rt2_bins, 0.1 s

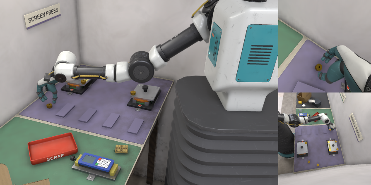R 669 -307 44, -1 -1 -100, 92 -38 0, 36, tips 15 21 125, 24 73 126, 7 72 125, -9 40 66, -21 39 59. Base. Camera 307 723 687, -3 -86 -50, -100 1 4

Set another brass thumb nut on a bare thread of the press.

0 128 128 128 128 128 128 158 128 128 128 128 128 128 128 128 128 128 128 128 128 128 128 128 128 128
